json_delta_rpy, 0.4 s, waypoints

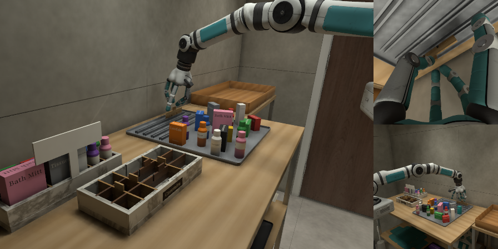R 801 -320 78, 25 -4 -97, 95 -17 25, 16, tips 0 -16 146, 89 -29 145, 9 13 147, -9 13 147, -43 -14 147. Base. Camera 377 707 354, 32 -89 -32, -94 -35 5

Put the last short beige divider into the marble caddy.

{"arm": {"position": {"x": 2.2, "y": -7.1, "z": -1.4}, "rotation": {"roll": -0.2, "pitch": -0.2, "yaw": 0.1}, "thumb": {"thumb_x": 0.0, "thumb_y": 0.1, "thumb_z": 0.0}, "index": {"index_x": -0.2, "index_y": 0.0, "index_z": 0.1}, "middle": {"middle_x": 0.1, "middle_y": 0.0, "middle_z": 1.7}, "ring": {"ring_x": -0.1, "ring_y": 0.1, "ring_z": 1.7}, "little": {"little_x": 0.1, "little_y": 0.0, "little_z": -0.1}}, "base": {"forward": -0.2, "left": -0.4, "turn_left": 0.0}}
